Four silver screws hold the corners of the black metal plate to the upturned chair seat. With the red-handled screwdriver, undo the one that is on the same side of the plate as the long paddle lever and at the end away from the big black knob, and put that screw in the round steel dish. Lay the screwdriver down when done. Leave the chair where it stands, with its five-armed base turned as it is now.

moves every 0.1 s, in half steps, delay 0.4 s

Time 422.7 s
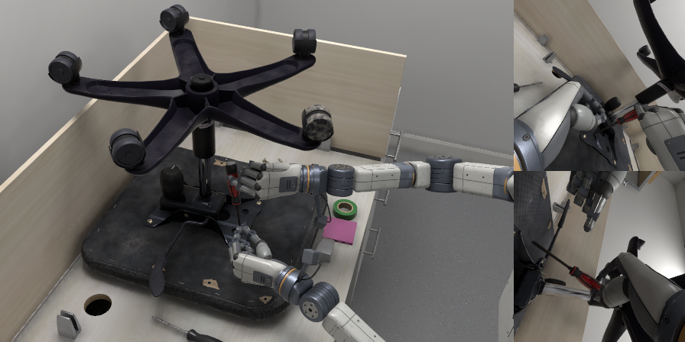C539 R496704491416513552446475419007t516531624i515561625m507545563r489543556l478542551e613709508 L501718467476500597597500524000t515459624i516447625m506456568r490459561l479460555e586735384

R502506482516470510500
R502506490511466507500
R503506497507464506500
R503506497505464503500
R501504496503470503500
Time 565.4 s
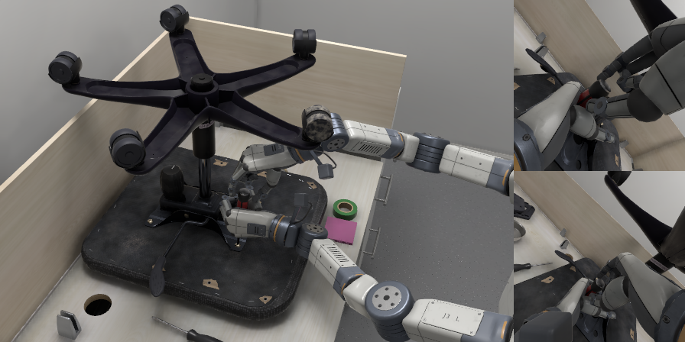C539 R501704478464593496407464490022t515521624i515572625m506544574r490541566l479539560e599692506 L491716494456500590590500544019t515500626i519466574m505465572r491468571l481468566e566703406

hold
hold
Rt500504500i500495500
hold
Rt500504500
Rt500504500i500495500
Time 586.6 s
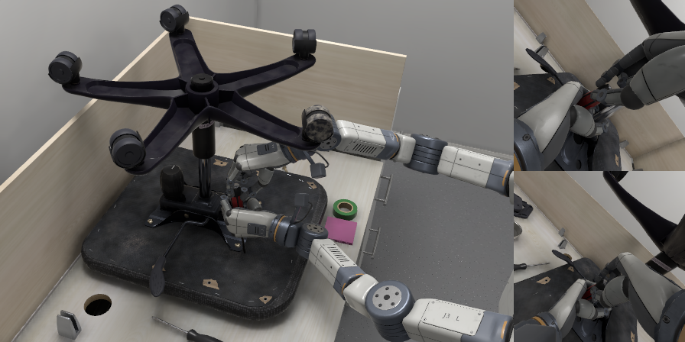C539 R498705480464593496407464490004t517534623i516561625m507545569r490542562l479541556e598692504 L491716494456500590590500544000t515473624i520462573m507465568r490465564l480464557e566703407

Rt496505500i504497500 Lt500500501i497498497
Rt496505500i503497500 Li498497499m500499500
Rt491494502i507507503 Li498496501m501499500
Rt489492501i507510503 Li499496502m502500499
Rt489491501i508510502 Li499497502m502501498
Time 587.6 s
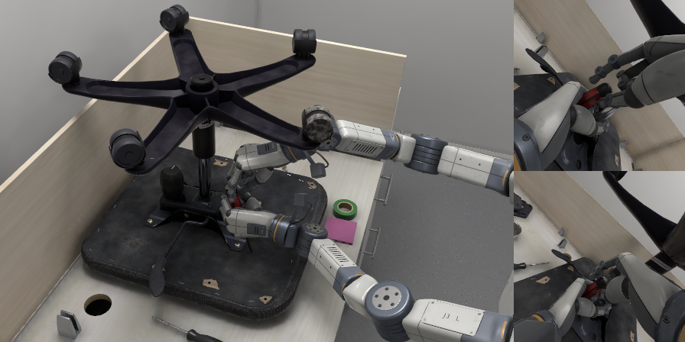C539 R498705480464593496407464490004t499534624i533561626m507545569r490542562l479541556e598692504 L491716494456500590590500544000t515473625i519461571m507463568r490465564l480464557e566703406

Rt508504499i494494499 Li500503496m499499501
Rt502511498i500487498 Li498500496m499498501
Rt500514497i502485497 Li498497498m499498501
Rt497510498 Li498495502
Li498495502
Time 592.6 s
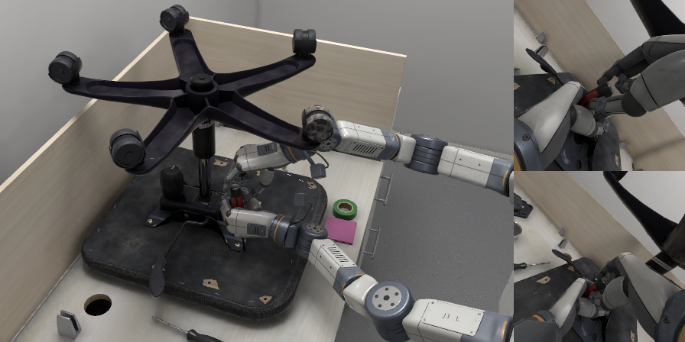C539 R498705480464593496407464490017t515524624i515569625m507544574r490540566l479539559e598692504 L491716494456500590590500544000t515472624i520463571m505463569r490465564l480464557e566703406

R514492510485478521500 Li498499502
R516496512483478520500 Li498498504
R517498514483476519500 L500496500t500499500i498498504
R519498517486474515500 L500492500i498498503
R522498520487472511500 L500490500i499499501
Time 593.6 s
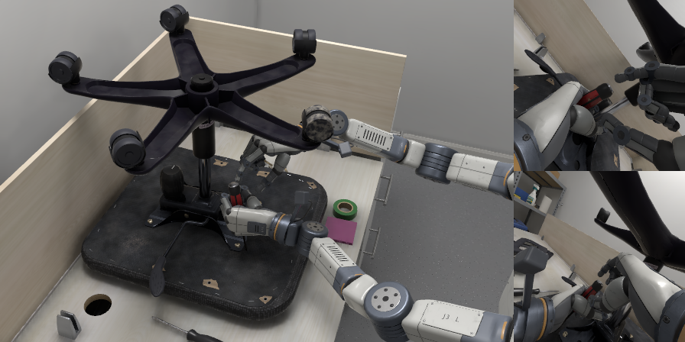C539 R504699483448573457430434473027t515518624i515576625m507544574r490540566l479539559e608702509 L492714494456500590590500544000t515471623i518462573m505463569r490465564l480464557e566703406

hold
Lt500501501i499499500
R500500500500500500500 Lt500522501i498497499m500498496r500498496l500499498
Li498496500
Li498496500
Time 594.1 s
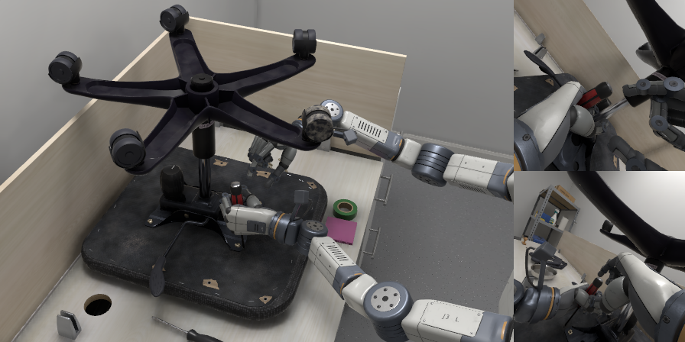C539 R509699486454569445437430465027t515518624i515576625m507544574r490540566l479539559e605702507 L491714494456500590590500544000t515471623i521465568m505463569r490465564l480464557e565702406

Li499496500m500498497
Lt500501500i500497498m500498496
Li502499497
Li502500495m500498496
Li502500494
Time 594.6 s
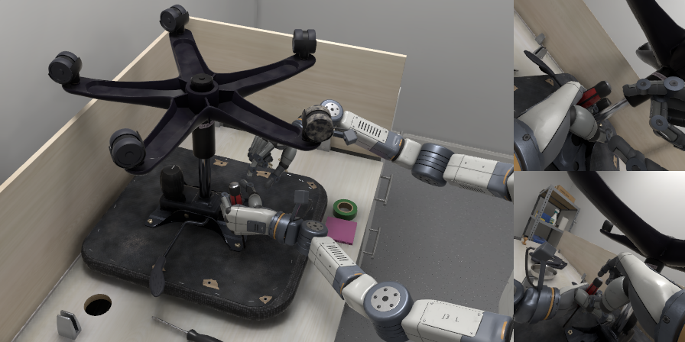C539 R509699486454569445437430465027t515518624i515576625m507544574r490540566l479539559e605701507 L491714494456500590590500544016t515492624i519461568m505461566r490463560l479463556e565702406

hold
Lt500501500i500497498m500500502
Li499496500m500499504
Li499495501m500499505
Lm500498504
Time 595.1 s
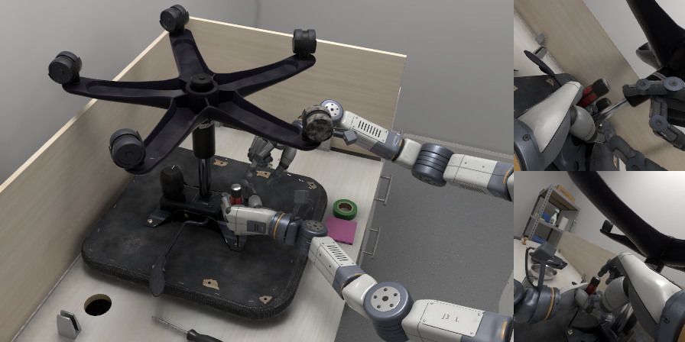C539 R509699486454569445437430465027t515518624i515576625m507544574r490540566l479539559e605702507 L491714494456500590590500544017t515493624i521460564m505460562r490463560l479463555e565702406

R500498500 L500498500m500499501
Re500504502 Li501499496m500500498r499501500e495506495
Re497510503 Le492514492
Re495516503 Le490520489
Re495518503 Lt500501500i500499498m500501498r500499500e488522489
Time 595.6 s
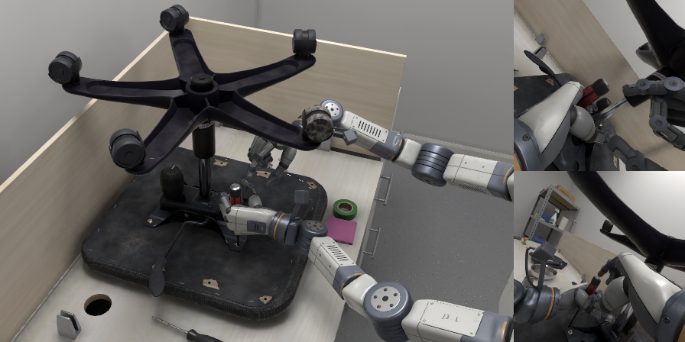C539 R509699486454569445437430465027t515518624i515576625m507544574r490540566l479539559e605701507 L491714494456500590590500544020t515494624i520458567m505459568r490463560l479463555e565702406

Re495516503 Li500498496m500501496e490522491
Re497514503 Lt500499500i501499496m500501495r501498500e491518494
R500500500 L500500500t500499500r500499500
Re500506500 Lm501499498e499506498
L500500500t500501500m501498501r500501500
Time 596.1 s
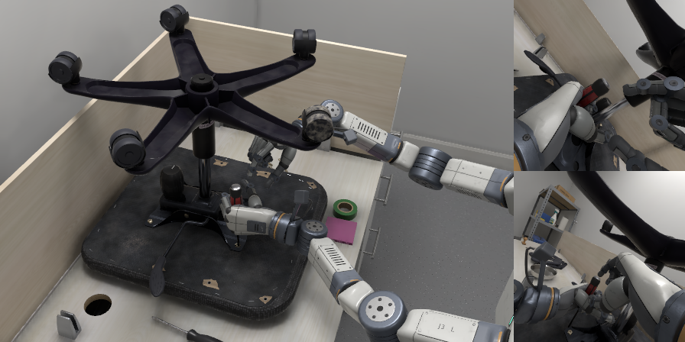C539 R509699486454569445437430465027t515518624i515576625m507544574r490540566l479539559e604705508 L491714494456500590590499544019t515494624i520459565m505460564r490463560l479463555e563708403

hold
hold
hold
hold
Rt509505501i500508500m499500504
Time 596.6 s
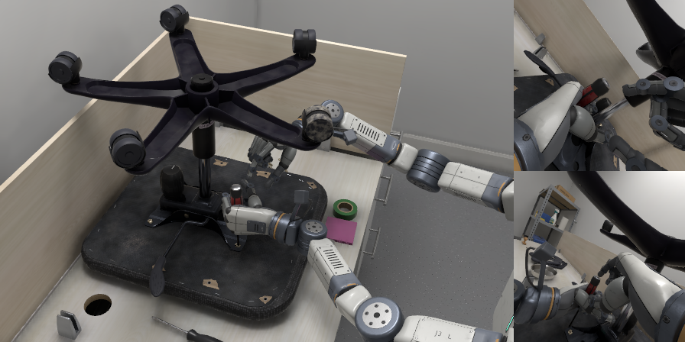C539 R509699486454569445437430465027t515518624i515576625m507544574r490540566l479539559e604707508 L491714494456500590590500544018t515494624i521460564m506460562r491463560l479463555e562709403

Rt536522496i502524498m498505525r500499510l501499503
Rt551543482i505549486m497543550r497519544l498504523
Rt544561464i507553477m500596533r491568551l490534544
Rt509566455i505539476m504600506r492600522l483571532
Rt488549465i507519485m498569478r495583493l483580501
Rt490522482m498516490r500541481l489546489
Rt494505497i500494507
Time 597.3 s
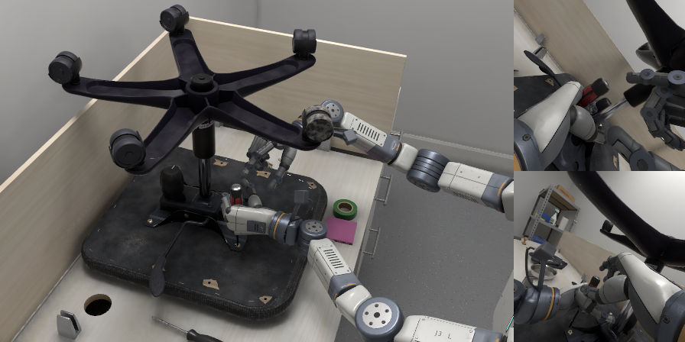C539 R509699486454569445437430465027t559545616i519613619m507561615r489544595l477538573e604707508 L491714494456500590590500544019t515494624i521460564m506460563r491463560l479463555e562709403

Rt498489508i493469523m498468517r501489508l500498501
Rt491476513i491437529m500420506r503439516l503469513
Rt480462510i494424519m501407473r506406488l512433499
Rt469455499i498441505m502433455r507419455l515429472
Rt473466493i500466496m501474462r504460449l509454457
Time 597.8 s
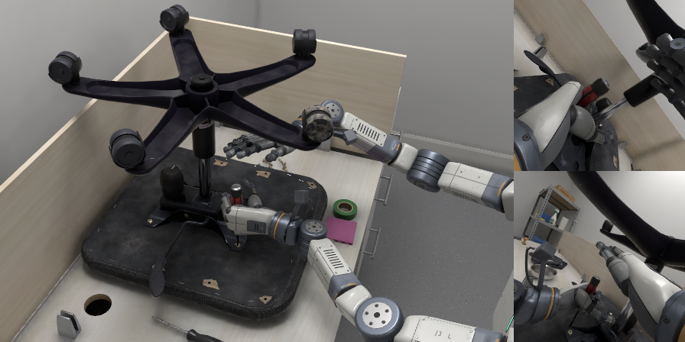C539 R509699486454569445437430465027t561601575i526640601m505645610r483640603l462616592e604707508 L491714494456500590590500544019t515495624i521460564m506460563r491463560l479463555e562709403

Rm501495486l505486470
Rt493492498i500493498m501498493l503500488
Rt498497499i500495499m500500494r500500497l501501496
Rt498498499i500498500l501501497 L501500502501500502500
Rm500500498 L503498505501500504500
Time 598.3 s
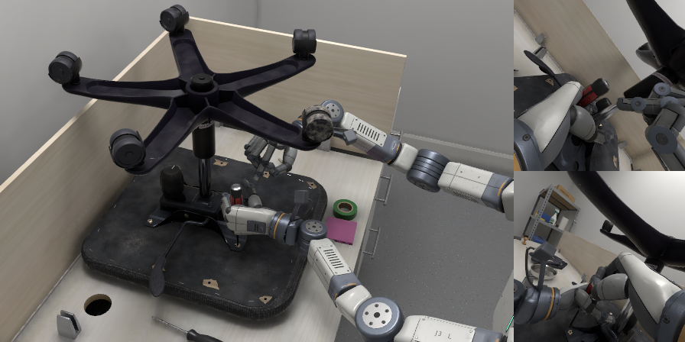C539 R509699486454569445437430465000t528550583i517553626m506544581r490540571l476538567e604707508 L491714494456500590590500544020t515495624i521460564m506460563r491463560l479463555e562709403

Rt498499499l500500499 L504500507503500505500
L505498505503500505500
L503500505
hold
L500500500
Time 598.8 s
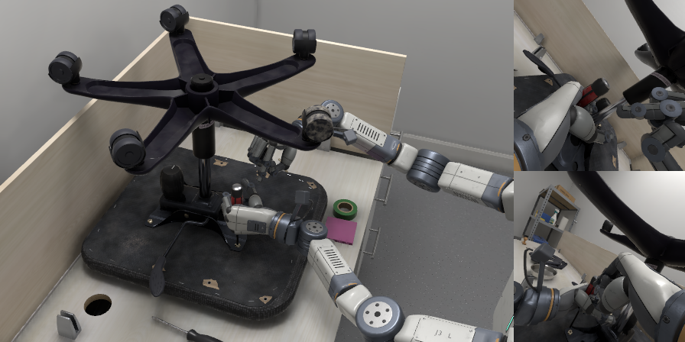C539 R509699486454569445437430465000t522545581i517548625m506544574r490540566l478539560e604707508 L492713495456499590590501544019t515495624i521460564m506460563r491463560l479463555e563709403

hold
hold
L500502500
L500504500
L502504500
L502504500
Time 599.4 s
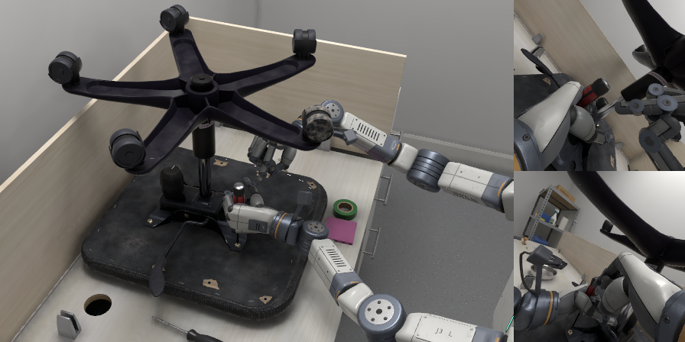C539 R509699486454569445437430465000t521544580i517547624m506544574r490540566l478539560e604707508 L492713496456496590590502544020t515495624i521460564m506460563r491463560l479463555e563710405

L500504500
L500504500
L500504500
L500506500
L500506500
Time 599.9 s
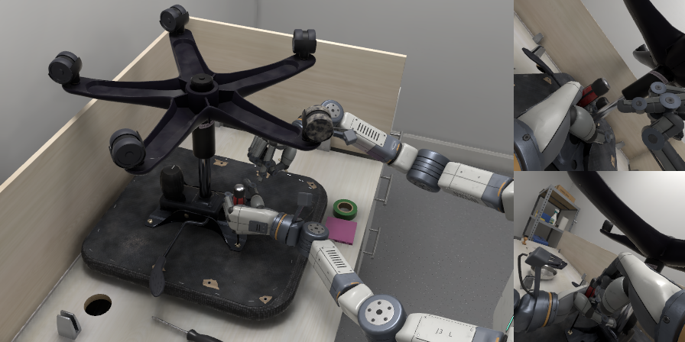C539 R509699486454569445437430465000t521544580i517547624m506544574r490540566l478539560e604707508 L492714496456496590590502544019t515494624i521460564m506460563r491463560l479463555e564710405

L500500500
hold
hold
hold
hold
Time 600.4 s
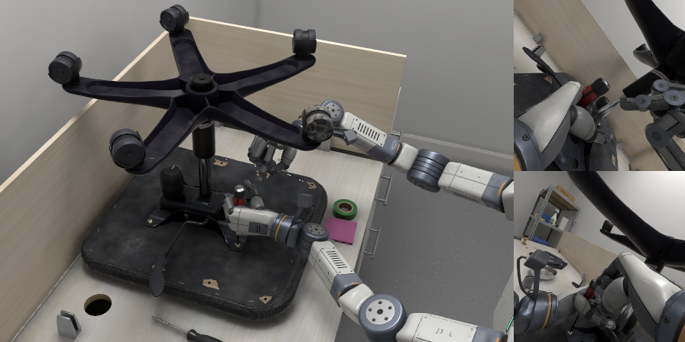C539 R509699486454569445437430465000t521544580i517547624m506544574r490540566l478539560e604706508 L493715496456497590590502544019t515494624i521460564m506460563r491463560l479463555e564710405

hold
R498498500
R490494498499500498500
R483488494497502495500
R476486490495502495500
R474490489495502495500
R474498488497502495500
R474500488499502496500
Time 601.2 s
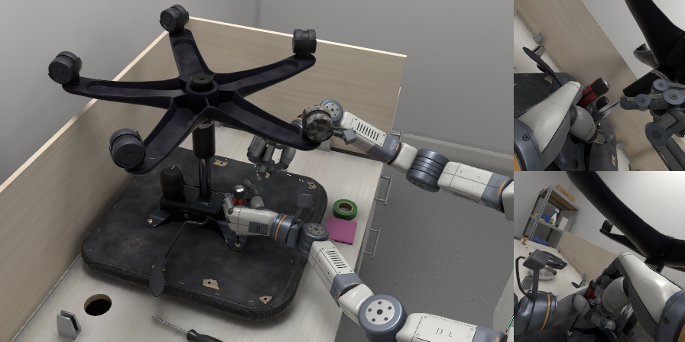C539 R508698486454569445437431465000t521544580i517547624m506544574r490540566l478539560e603706507 L492715496456497590590502544019t515495624i521460564m506460563r491463560l479463555e564710405

R474502488499502498500
R478504488499502498500
R487502495
hold
R500500500
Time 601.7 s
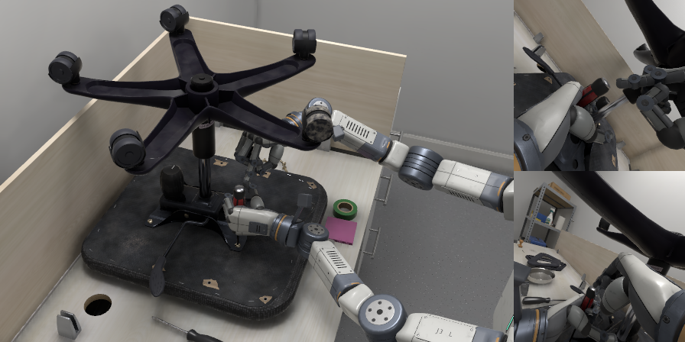C539 R501696483457570443433433469000t521544580i517547624m506544574r490540566l478539560e595700502 L492715496456497590590502544019t515494624i521460564m506460563r491463560l479463555e564710405

hold
hold
R500504498
R501508496
R502508499
R502506500
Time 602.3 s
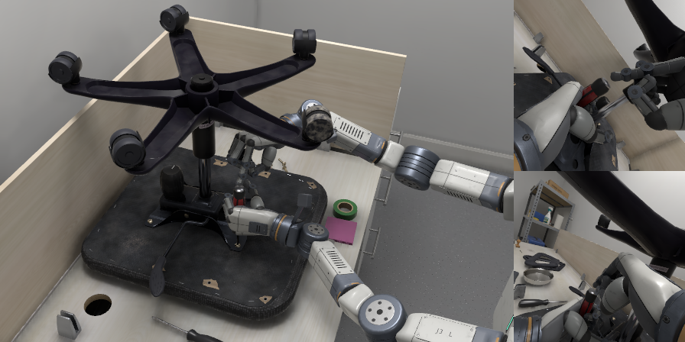C539 R498697481457570443432433470000t521544580i517547624m506544574r490540566l478539560e594699501 L492715496456497590590502544019t515494624i521460564m506460563r491463560l479463555e564710405

hold
hold
hold
hold
hold
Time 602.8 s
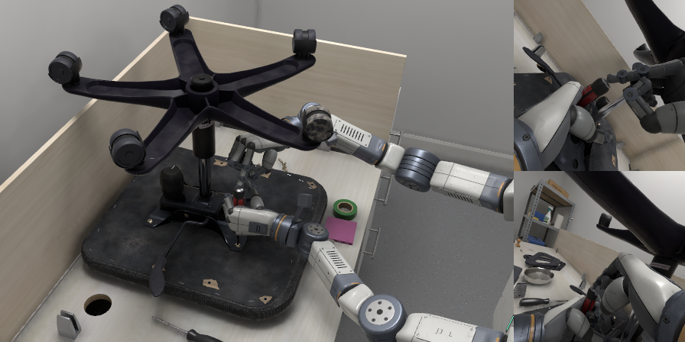C539 R499698481457570443432433470000t521544580i517547624m506544574r490540566l478539560e595701501 L492715496456497590590502544020t515495624i521460564m506460563r491463560l479463555e564710405

R500498500
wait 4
R498502500
hold
R500504500
hold
R500504500
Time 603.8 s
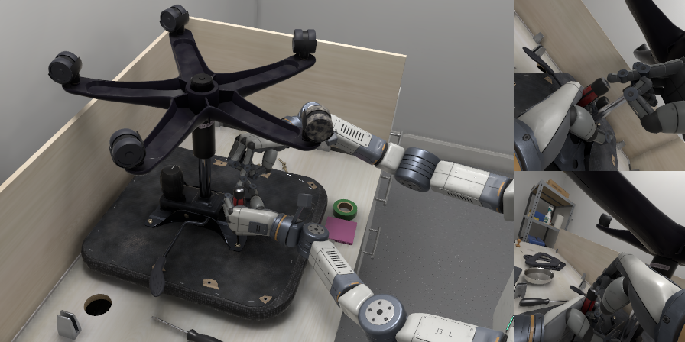C539 R498698481457570443432433470000t521544580i517547624m506544574r490540566l478539560e595701501 L492715496456497590590502544019t515494624i521460564m506460563r491463560l479463555e564710405

R500504500
hold
hold
Ri500501500 Lt500505500i500502503m500500507r500502504l501501504
R500504500
Ri500502501 Li500501504m500500507r500502504
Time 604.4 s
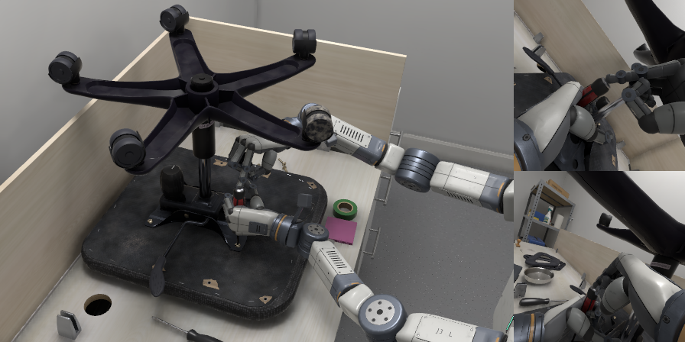C539 R498699481457570443432433470000t521544580i517547624m506544574r490540566l478539560e595701501 L492715496456496590590502544019t515494624i521460564m506460563r491463560l479463555e564710405

Li500501504m500500506r500502503l501501503
Ri499503501 Li500502503m500503502r500502503
Lt500501500m500503501l501502502
Li500503502m500504501l501501502
Li499503502m500503502
Lm500502502
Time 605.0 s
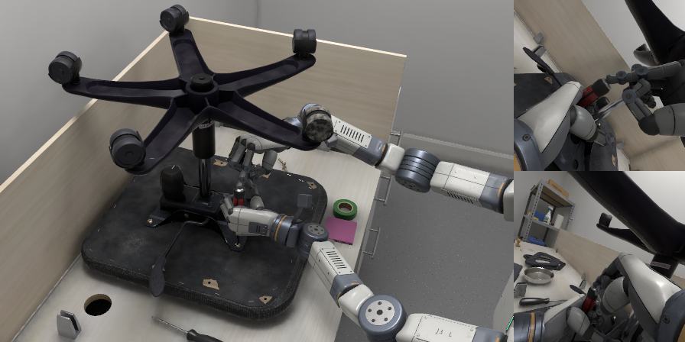C539 R499699481456570443432433470000t521544580i517548625m506544574r490540566l478539560e595701501 L492715496456497590590502544022t515500624i521463570m506461573r491467566l480465561e564710405

Ri500499500 Lt500499500i498503501
Lt500501500i498502502m500501501
Lt500501500
Ri500499500 L502500500500502500500t500499500i500501504
L506494501499514498500t500499500i502500505
L512488503495528495500
Ri500499500 L517482504495540497500i503498502
L522484503498544500500i502498498
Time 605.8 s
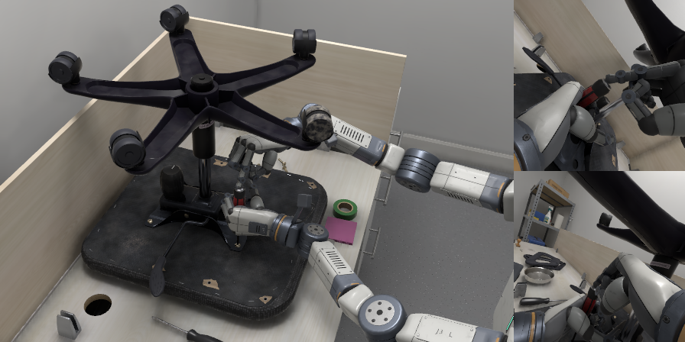C539 R499699481457570443432433470000t521544580i517549625m506544574r490540566l478539560e595701501 L492715496457497590590502544019t515501624i519468574m506466576r491467568l480466562e564710405

L520486501500538500500i501499497l502500500
L516488502498530500500i499500495r499500499l502501499
R498506500 L506490501498516501500i498501493
R498506500i500497499 L500492500498506501500i497502493r500500499
Ri500499500 Li498501499l501500500
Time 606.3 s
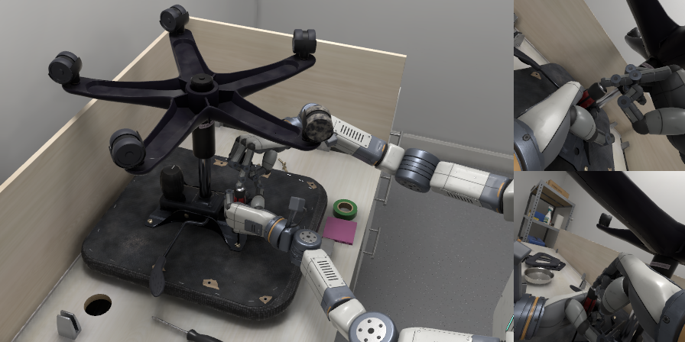C539 R499698481456569443432433470000t521544580i517549625m506544574r490540566l478539560e595701501 L498712496485499599599500515018t515500625i522466577m506466575r491467568l480466563e557710392

R500498500 Li500500504
R500500500i500501500 L500504500l501499500
R500502500
L500502500
Ri500502501
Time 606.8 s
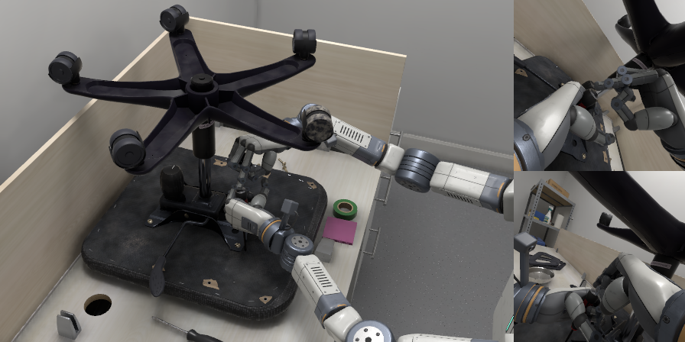C539 R498699481457570443432433470000t521544580i517547624m506544574r490540566l478539560e595701501 L500711496496500600600500504018t515500625i519468571m506466575r491468567l481467562e556709391

Ri500502501
R500502500
R503496503 L500500500499500498500
R507488504 L500500500495500497500
R511486505 L502502500493500494500
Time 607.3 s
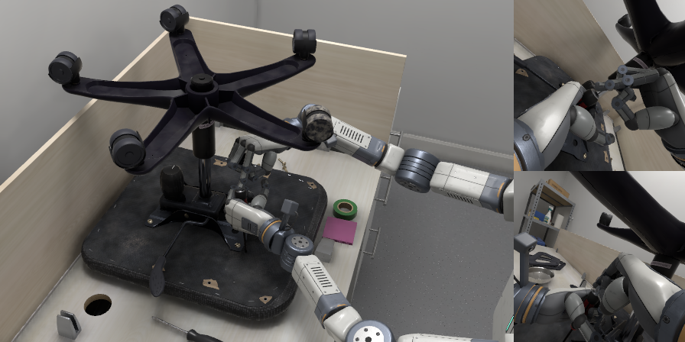C539 R498699481457570443432433470000t521544580i518546624m506544574r490540566l478539560e595701501 L500711496496500600600500504018t515500624i520467575m506466575r491467567l481466562e556709391

R515490506 L502502500490500491500
R515496508 L510504511490504491500l501500501e486438505
R511498507 L512504511492504492500e487416518
R507498504 L495502495491498494500l501500502e492412517
L487500486e498442510
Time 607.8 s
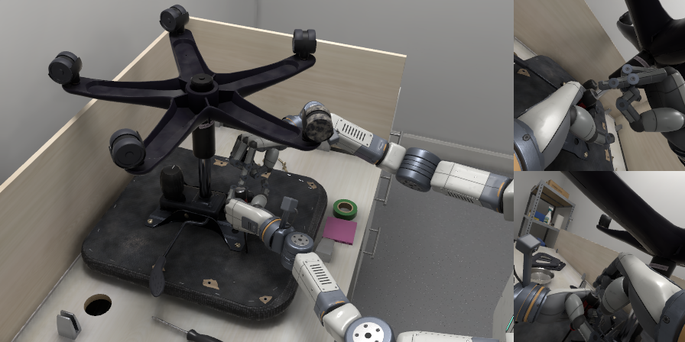C539 R500697482457570443432433470000t521544580i518548625m506544574r490540566l478539560e596701502 L500711497496503600600498504018t515500624i520467575m506466575r491467567l481466562e555706390

R502500500 Ll501500501e501474502
Ll501500500
Ll501500499
Ll501499499
hold
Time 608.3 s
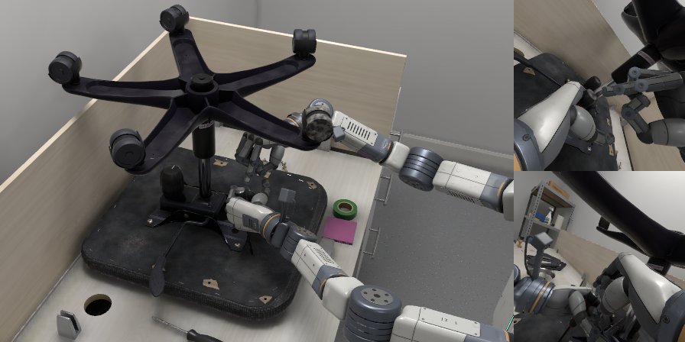C539 R502697483457570443432433470000t521544580i518548625m506544574r490540566l478539560e598702504 L500712496496511599600493504018t515500625i520467575m506466575r491467567l481467563e553688392

hold
Ll501500500
hold
Ll501501500
hold
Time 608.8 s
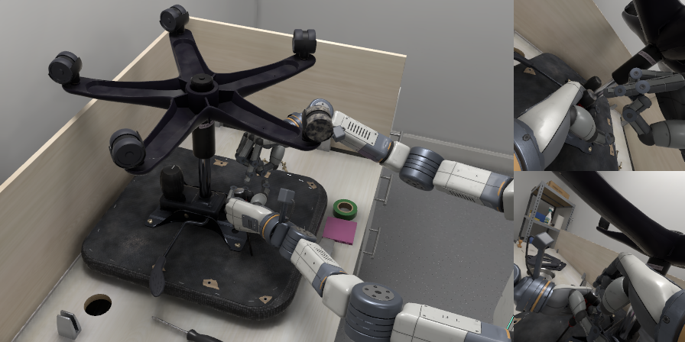C539 R503697483457570443432433470000t521544580i518548625m506544574r490540566l478539560e598702504 L500712496497511599600492504018t515500625i520467575m506466575r491467567l481466562e553687392

Lt500502500i500499499m499499499l501501503
Lt499500500i500498498m499499496l501500504
Lt500499500i500498497l501500504
Lt500499500i500498497m500499496
Li500498497m500498497
Li500498497m500498497l501500500
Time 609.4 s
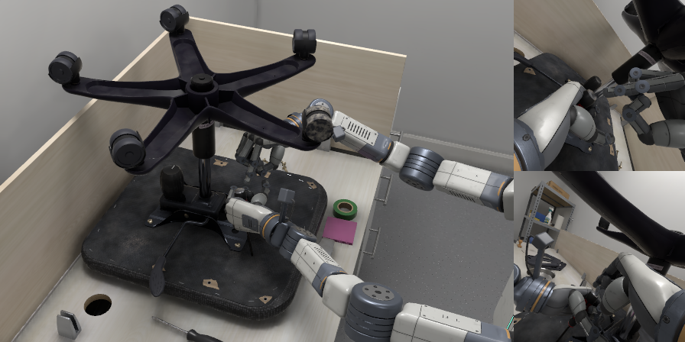C539 R503697483457570443432433470000t521544580i518548625m506544574r490540566l478539560e598702504 L500712496497511599600492504019t515501625i520467574m506466575r491467567l481467563e553687392

hold
Li500498498m500498499
Li499498498m500498499l502499500
Li499498498m501498499l503499501
Lt500501500i499498498m501498499
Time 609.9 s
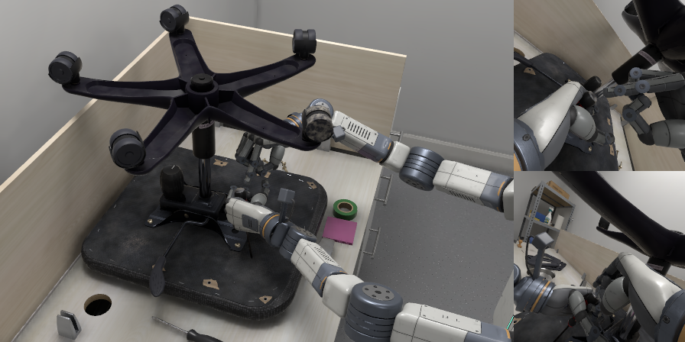C539 R503697483457570443432433470000t521544580i518548625m506544574r490540566l478539560e598702504 L500712496497511599600492504021t515500625i520463569m505463569r491467567l480468566e553687392

Li500499498m501499499
Lt500499500i501501499m500500499l502500502
Lt500501500i502500498m499500498r499501502l502500503
Lt500499500i502499496m498499495r499499508l501497507
Lt500502500m498499495l502497507
Li500498497m498499495r499498508l502496507
Lt500499500i499497498m500498496r499497508l501496507
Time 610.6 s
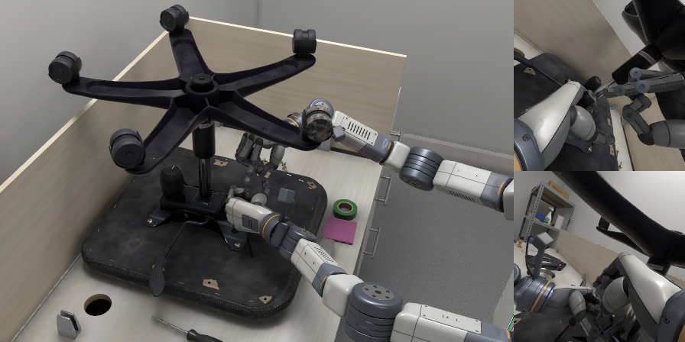C539 R503697483457570443432433470000t521544580i518548625m506544574r490540566l478539560e598702504 L500712496497511599600492504023t515500625i520462567m506462568r491467568l481468567e553687392

Li498497499m501497498l500496507
Li498496500m502496500r500499505l500496507
Lt500503500m502495502r500501504l501497505
hold
hold
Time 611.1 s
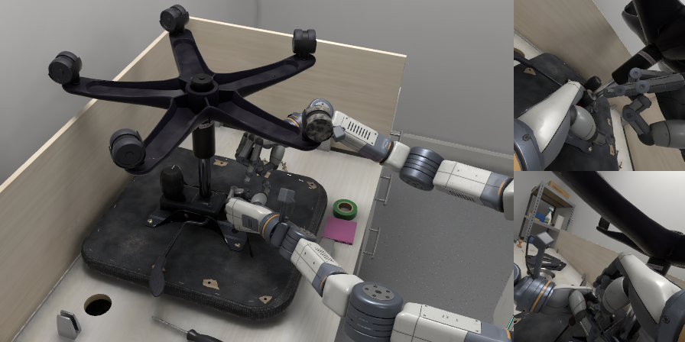C539 R503697483457570443432433470000t521544580i518548625m506544574r490540566l478539560e598702504 L500712496497511599600492504024t515501625i521461565m504463564r490464580l480464578e553687392

hold
L500494500503498503500
L500486500505498503500
L498486500507496506500
L497490497507494506500i502500495m498500495r500501503l501499503
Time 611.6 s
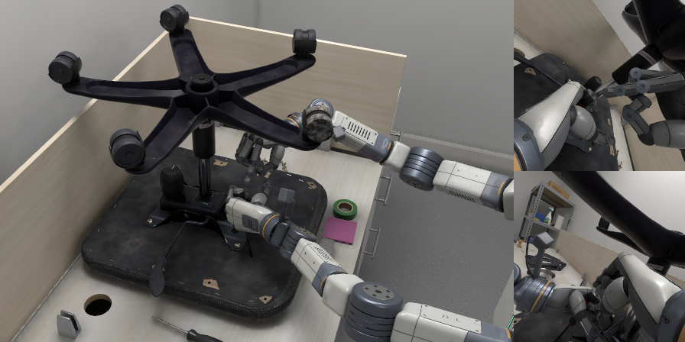C539 R503697483457570443432433470000t521544580i518548625m506544574r490540566l478539560e598702504 L500712496497511599600492504029t515503625i519459567m506460567r490464586l479461584e553687392

L497494497509494506500t500498500i502500494m497500494
L496492499508496508500t500496500i502500494m497499494r500501504l501499503
L496492499508496508500t500497500i502499495m498499495r500500504l501499503
L498494500507496506500t499503499i502498497m500498497r500500504l501499503
L498496500505496503500t499503499i501497499m502497499r500500504l501499503
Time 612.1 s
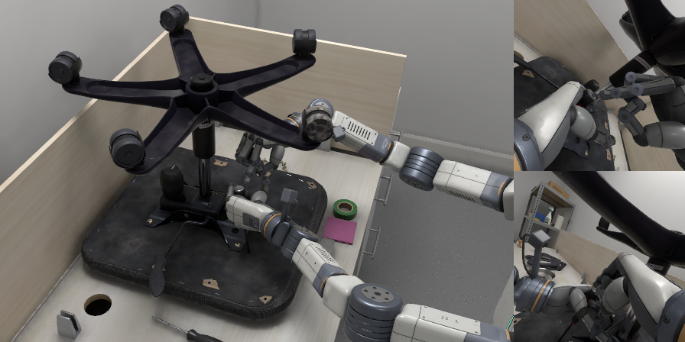C539 R503697483457570443432433470000t521544580i518548625m506544574r490540566l478539560e598702504 L499710496493507600600495507028t515503625i519459567m506460566r490464586l479461585e553688392

L500498500
hold
hold
L508492500503504511500
L518484500507510520500
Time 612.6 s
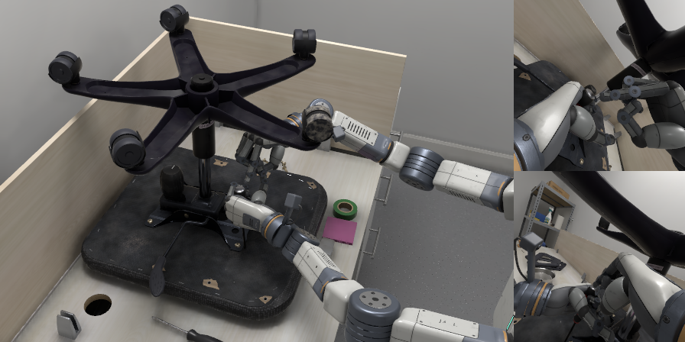C539 R503697483457570443432433470000t521544580i518548625m506544574r490540566l478539560e598702504 L498708496489499599599500511026t514503624i522461562m504462562r490464593l478459590e553692393

L514486501506518516500
L502492500503524505500e497506495
L498498500500528500500e498498500
L502500500500530500500
L506502499500532500500
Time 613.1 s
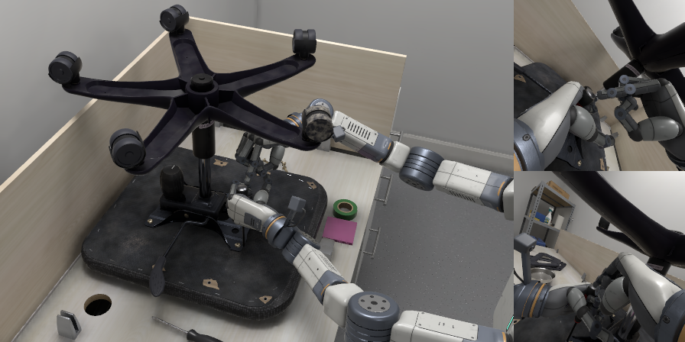C539 R502697483457570443432433470000t521544580i518548625m506544574r490540566l478539560e598702504 L500706496493496600599507508027t514503624i522460564m506461563r490464595l478459591e553694392

L509504496500534500500
L514500495500534500500
L514500495498532500500
L511500497498526500500
L509502498499514498500
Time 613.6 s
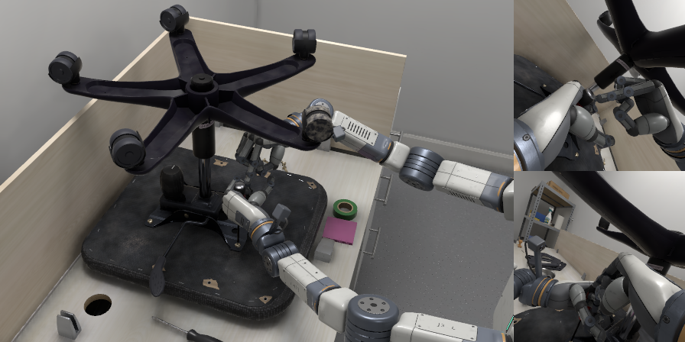C539 R503697483457570443432433470000t521544580i518548625m506544574r490540566l478539560e598702504 L502705496518494598598510483027t514503624i522460564m506461563r490464595l478459591e554694393

L504502499500506498500
hold
hold
hold
hold
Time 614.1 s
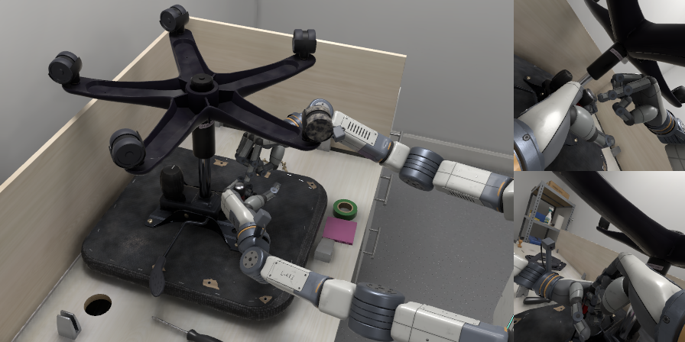C539 R502697483457570443432433470000t521544580i518548625m506544574r490540566l478539560e598702504 L506706494542495591591510459027t514503624i522460564m506461563r490464595l478459591e557695400

L500504500
L500506500e500512500
L500508502e506514501
L498506500e501514502
L500506500
L498506500
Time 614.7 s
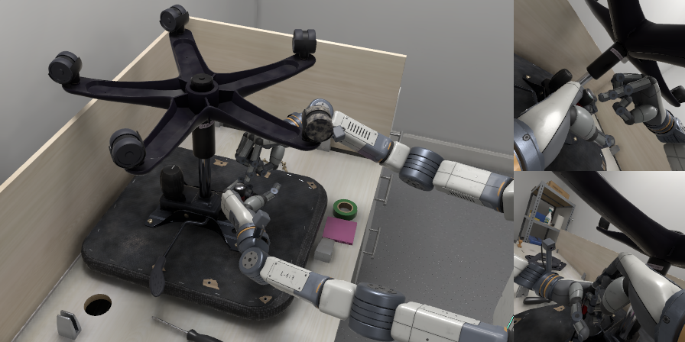C539 R503697483457570443432433470000t521544580i518548625m506544574r490540566l478539560e598702504 L506706494542494591591510459027t514503624i522460564m506461563r490464595l478459591e557695400

L502500500t500501500i498497500m500498501r500499504l501499503
Li498496500m500496501
Lt501498500i498496500m499495501r500499504
Lt501496501i499496500r500499504l501499502
Li499497499l501499502
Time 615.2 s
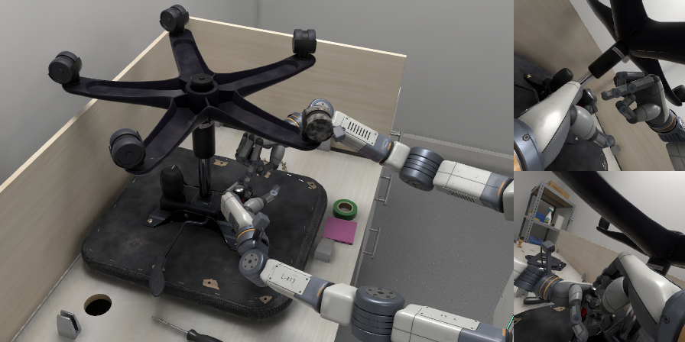C539 R503697483457570443432433470000t521544580i518548625m506544574r490540566l478539560e598702504 L506707494542494591591510459027t514503624i522460564m506461563r490464595l478459591e558698401

L498500500t500502500i500498497m500498497r500499504l501499503
hold
hold
L498500501500492500500
L495500503500484500500
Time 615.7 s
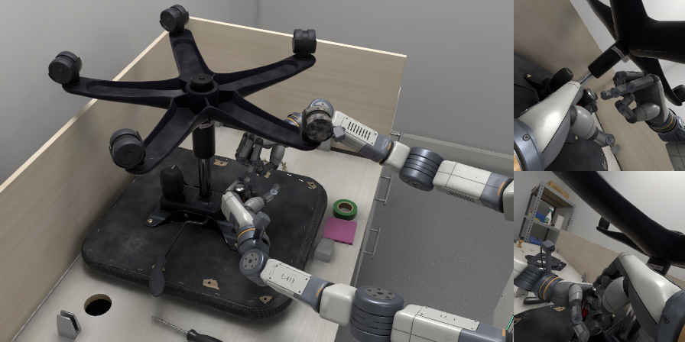C539 R503697483457570443432433470000t521544580i518548625m506544574r490540566l478539560e598702504 L506707494542495591591510459027t515501625i520458567m505459566r490463601l478457595e557697400

L493502504500478500500
L490502506500474502500
L491502504500472502500
L489502503500472500500
L489502503500472500500
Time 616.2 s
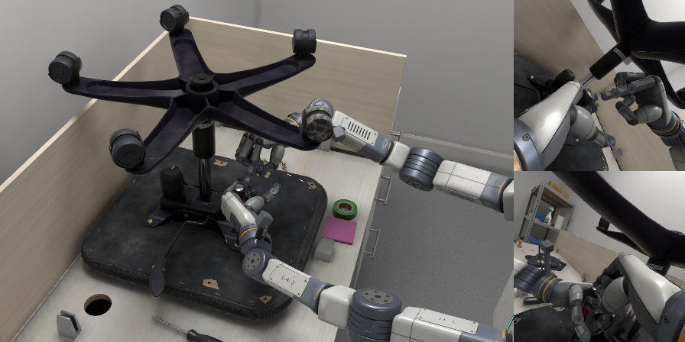C539 R503697483457570443432433470000t521544580i518548625m506544574r490540566l478539560e598702504 L505707495536495593593509464030t515504624i520458565m505460565r490462604l478457597e555696396

L487498501507474489500
L487502501502474499500
L491506502496476507500t500496500i501499497m501500498r500499502l499496504
L495504505495482505500i502499496l499495504
Lt500502500i503499496m502500497l498494504
